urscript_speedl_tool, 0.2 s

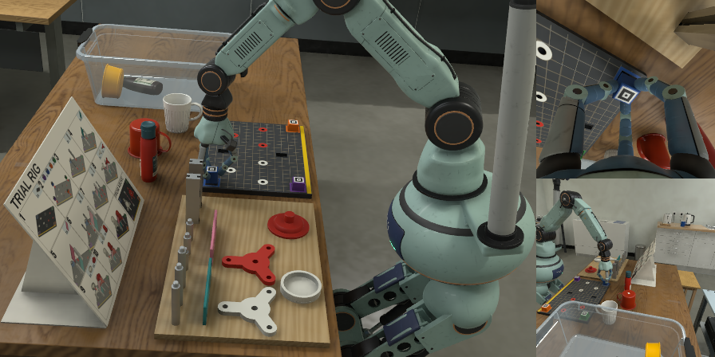R -74 813 1352, -1 100 -1, -100 -1 -1, 28, tips 0 -20 145, 20 11 147, -20 12 147. Base. Camera 862, 4 52 85, 100 -8 0

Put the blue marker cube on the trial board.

speedl(in_tool([-0.003, 0.002, 0.025, 0.00, 0.00, 0.00]), a=5)
rq_move(231)
set_thumb([0.000, 0.000, 0.000])
set_index([0.000, 0.000, 0.000])
set_middle([0.000, 0.000, 0.000])
set_base([0.000, 0.000, 0.00])
